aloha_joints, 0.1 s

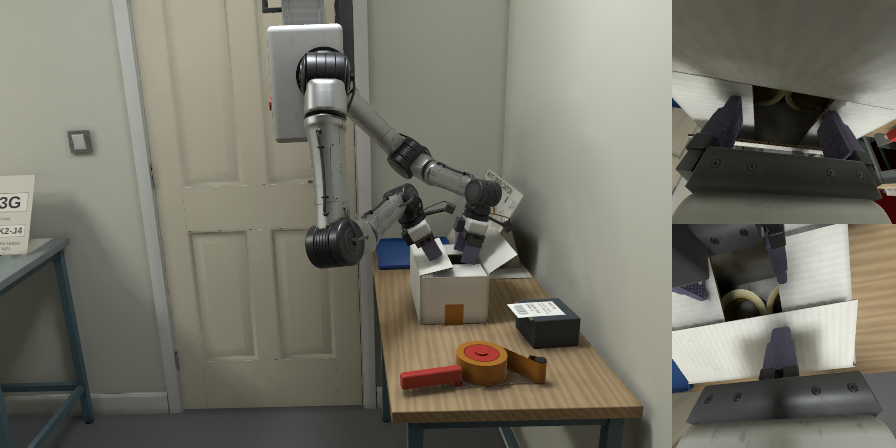R joints -3 27 -50 123 -11 -84 60, 313 -125 168, 49 -4 -87, -8 -100 0, 0. L joints 43 -2 -75 68 54 -92 61, 407 -88 152, -25 2 -97, -7 -100 0, 94. Torso joints 562. Base. Camera -1 -1539 680, 4 96 -28, 100 -5 -4
[0.745, -0.030, -1.304, 1.190, 0.935, -1.609, 1.068, 0.99, -0.055, 0.480, -0.876, 2.150, -0.192, -1.471, 1.053, 0.00, 0.562, 0.000, 0.000, 0.000]

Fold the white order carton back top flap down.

[0.745, -0.031, -1.304, 1.187, 0.935, -1.607, 1.065, 0.99, -0.057, 0.478, -0.877, 2.120, -0.202, -1.443, 1.059, 0.00, 0.562, 0.000, 0.000, 0.000]
